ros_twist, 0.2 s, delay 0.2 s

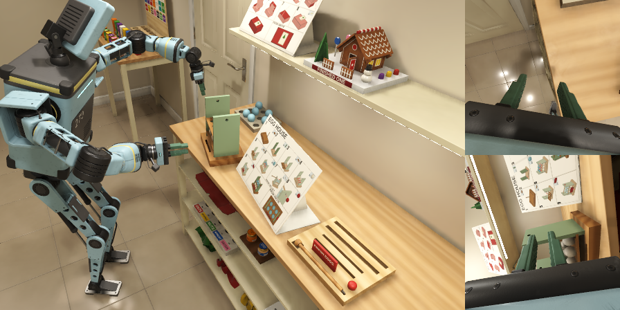R 547 -121 164, 96 29 -4, -4 0 -100, 20. L 575 483 144, 21 2 -98, 7 -100 -1, 53. Base. Camera 748 -1334 999, 0 81 -58, 100 1 1

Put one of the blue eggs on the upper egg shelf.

right_twist: {linear: {x: 0.000, y: 0.000, z: 0.000}, angular: {x: 0.00, y: 0.00, z: 0.00}}
right_gripper: {position: 0.019}
left_twist: {linear: {x: 0.006, y: 0.008, z: -0.001}, angular: {x: -0.01, y: -0.03, z: 0.00}}
left_gripper: {position: 0.053}
cmd_vel: {linear: {x: 0.000, y: 0.000}, angular: {z: 0.00}}
